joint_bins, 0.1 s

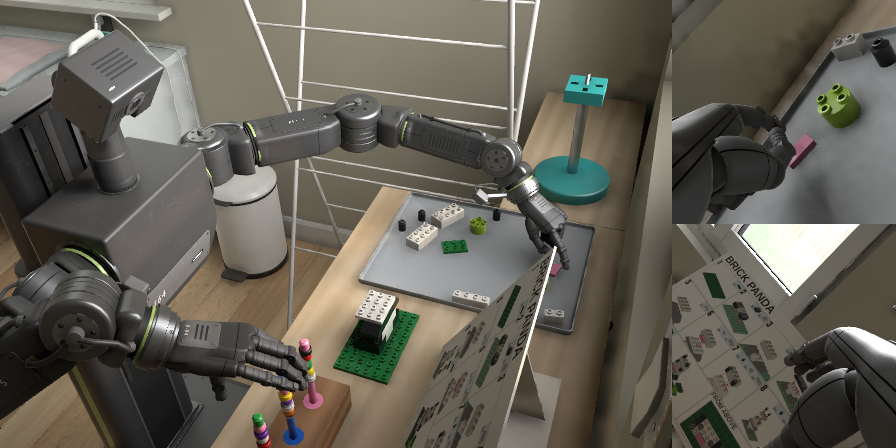R joints 147 78 -111 115 101 -62 17, 470 -280 286, 31 14 -94, 85 40 34, 81, tips 13 -10 103, 18 89 104, 3 90 105, -11 90 102, -24 88 86. L joints 90 48 -97 55 115 -41 -29, 700 345 19, 16 -8 -98, -89 42 -18, 0, tips 28 -65 80, 24 -92 102, 5 -34 53, -8 -31 50, -18 -32 46. Torso joints 506. Base. Camera 771 -652 854, -36 70 -61, 91 40 -8

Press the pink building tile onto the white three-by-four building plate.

128 128 128 128 128 128 128 255 128 128 128 128 128 128 128 128 128 128 128 128 128 128 128 135 119 117 120 126 123 140 0 128 128 128 128 128 128 128 128 128 128 128 128 128 128 128 127 128 128 128
